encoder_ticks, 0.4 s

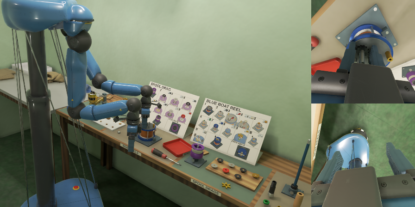R joints 35 -9 121 0 -112 -14, 316 -383 130, 0 0 -100, -36 -93 0, 94. L joints -42 29 67 0 -96 -154, 473 -138 107, 0 0 -100, 28 96 0, 32. Torso joints 749. Base. Camera -90 -1574 862, 37 85 -36, 93 -37 8
2450,1946,3424,2047,774,1887,94,1571,2380,2809,2049,956,295,32,749,0,0,2048

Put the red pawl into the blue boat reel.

2450,1946,3424,2047,774,1887,94,1571,2383,2876,2049,886,295,32,749,0,0,2048
